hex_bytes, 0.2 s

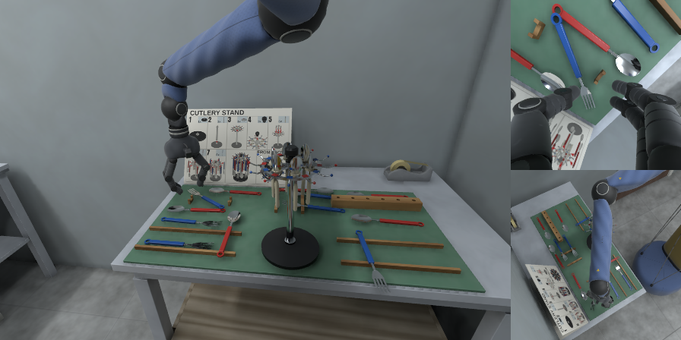R -248 434 786, 0 100 1, -90 1 -43, 51, tips 0 -38 177, 15 36 178, -15 36 178. Base. Camera 504, -2 44 90, 100 5 0

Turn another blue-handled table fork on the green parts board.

9508627EA8007ECBAFA36800800800800800800800800800800800800
